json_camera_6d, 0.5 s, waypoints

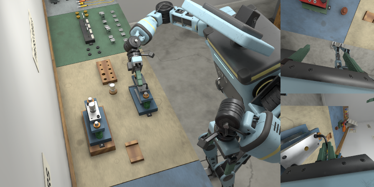R -1 -48 1464, 19 95 -25, 10 -27 -96, 5. L 256 203 981, 4 69 72, -30 -68 67, 110. Base. Camera 2060, -4 -69 -72
{"right": {"position": [-0.001, -0.048, 1.464], "rotation": [0.976, -0.159, 0.150, 0.104, -0.270, -0.957], "gripper": 0.005}, "left": {"position": [0.256, 0.203, 0.981], "rotation": [-0.954, 0.240, -0.177, -0.296, -0.680, 0.671], "gripper": 0.110}, "base": [0.000, 0.000, 0.000]}

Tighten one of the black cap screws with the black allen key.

{"right": {"position": [0.000, -0.055, 1.472], "rotation": [0.994, 0.081, -0.078, -0.055, -0.251, -0.966], "gripper": 0.000}, "left": {"position": [0.256, 0.203, 0.982], "rotation": [-0.954, 0.240, -0.177, -0.296, -0.680, 0.671], "gripper": 0.110}, "base": [0.001, 0.000, 0.000]}
